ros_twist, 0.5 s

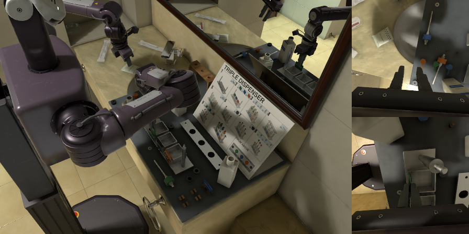R 382 79 94, 0 0 -100, 100 0 0, 3. L 414 382 226, 23 19 -95, 11 -98 -17, 27. Base. Camera 31 -716 1080, 35 58 -73, 87 -50 1

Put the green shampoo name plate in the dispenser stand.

right_twist: {linear: {x: -0.001, y: -0.002, z: -0.012}, angular: {x: 0.00, y: 0.00, z: 0.00}}
right_gripper: {position: 0.000}
left_twist: {linear: {x: -0.001, y: 0.000, z: 0.000}, angular: {x: 0.00, y: 0.00, z: 0.00}}
left_gripper: {position: 0.027}
cmd_vel: {linear: {x: 0.000, y: 0.000}, angular: {z: 0.000}}
